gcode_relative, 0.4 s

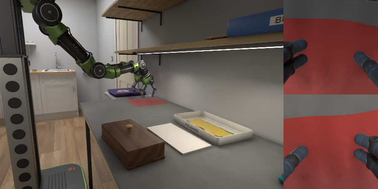R 730 -91 871, -1 0 -100, -100 4 1, 63, tips 0 -41 145, 12 40 146, -12 40 147. L 738 86 871, -1 0 -100, 100 -4 -1, 64, tips 0 41 145, 12 -40 147, -12 -40 147. Base. Camera 109 -1274 1147, 42 88 -20, 90 -43 1

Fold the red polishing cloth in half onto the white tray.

T1 G91 G1 X11.9 Y0.8 Z-34.5 A0.0 B0.0 C0.0 S63.6
T2 G91 G1 X11.5 Y0.5 Z-34.2 A0.0 B0.0 C0.0 S63.7
